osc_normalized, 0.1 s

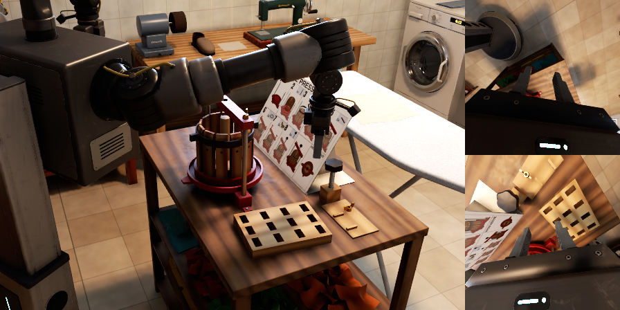R 532 -454 1020, -1 0 -100, -92 -38 1, 49. L 452 311 1147, 0 0 -100, 96 29 0, 44. Base. Camera -596 -897 1681, 73 47 -50, 54 -84 1

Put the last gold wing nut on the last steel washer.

[0.049, -0.095, -0.118, 0.000, 0.003, -0.162, 0.11, 0.000, 0.000, 0.000, 0.000, 0.000, 0.000, 0.21, 0.000, 0.000, 0.000]
